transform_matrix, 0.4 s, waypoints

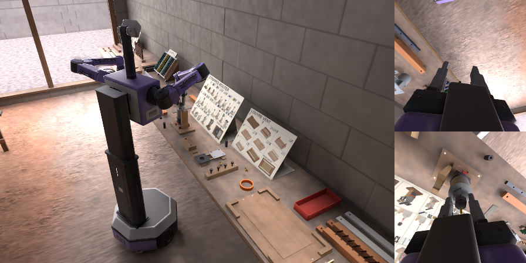R 452 -18 203, 0 0 -100, -32 95 0, 37. L 330 501 252, 0 0 -100, -43 90 0, 52. Base. Camera -938 -1329 1131, 66 54 -52, 63 -77 -1
right matrix: -0.949 -0.316 -0.003 0.452 -0.316 0.949 -0.001 -0.018 0.003 0.000 -1.000 0.203; gripper: 0.037
left matrix: -0.903 -0.430 0.004 0.330 -0.430 0.903 0.005 0.501 -0.006 0.003 -1.000 0.252; gripper: 0.052
base: 0.000 0.000 0.000

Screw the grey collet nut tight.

right matrix: -0.157 -0.988 0.000 0.451 -0.988 0.157 -0.002 -0.018 0.002 0.000 -1.000 0.204
